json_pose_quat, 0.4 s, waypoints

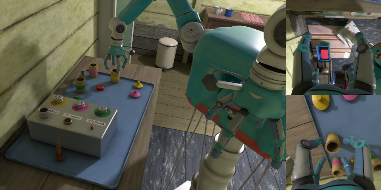R 167 -622 97, 0 0 -100, 95 -31 0, 67, tips 0 -40 123, 40 0 123, 0 40 123, -40 0 123. L 391 154 383, 0 0 -100, 1 -100 0, 126, tips 0 73 123, 73 0 123, 0 -73 123, -73 0 123. Base. Camera 761 273 679, -55 -61 -57, -79 60 12
{"right": {"position": [0.167, -0.622, 0.097], "rotation": [0.001, -0.809, -0.587, 0.000], "gripper": 0.067, "thumb": [0.000, -0.040, 0.123], "index": [0.040, 0.000, 0.123], "middle": [0.000, 0.040, 0.123], "ring": [-0.040, 0.000, 0.123]}, "left": {"position": [0.391, 0.154, 0.383], "rotation": [0.000, 1.000, 0.003, -0.002], "gripper": 0.126, "thumb": [0.000, 0.073, 0.123], "index": [0.073, 0.000, 0.123], "middle": [0.000, -0.073, 0.123], "ring": [-0.073, 0.000, 0.123]}, "base": [0.000, 0.000, 0.000]}

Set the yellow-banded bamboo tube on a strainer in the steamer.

{"right": {"position": [0.166, -0.622, 0.069], "rotation": [0.002, -0.809, -0.587, 0.001], "gripper": 0.050, "thumb": [0.000, -0.032, 0.123], "index": [0.032, 0.000, 0.123], "middle": [0.000, 0.031, 0.124], "ring": [-0.032, 0.000, 0.123]}, "left": {"position": [0.391, 0.153, 0.383]}}
